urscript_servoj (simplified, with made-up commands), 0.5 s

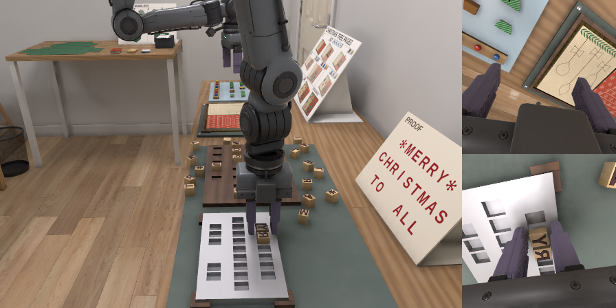R joints 42 84 -118 93 -14 -8 -155, 141 -557 38, 0 0 -100, 94 -35 0, 31. L joints -6 1 -2 107 3 -101 -1, 395 242 148, 0 0 -100, 0 -100 0, 94. Torso joints 695. Base. Camera -122 -1081 465, 32 84 -43, 93 -36 -1
right: servoj([0.7283, 1.4630, -2.0532, 1.6295, -0.2485, -0.1387, -2.6991])
right: rq_move(171)
left: servoj([-0.1070, 0.0128, -0.0300, 1.8715, 0.0498, -1.7645, -0.0175])
left: rq_move(0)
set_torso([0.695])
set_base([0.000, 0.000, 0.0000])

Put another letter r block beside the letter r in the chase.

right: servoj([0.7494, 1.5329, -2.0304, 1.7162, -0.2926, -0.1679, -2.7007])
right: rq_move(173)
set_base([0.000, 0.000, -0.0001])
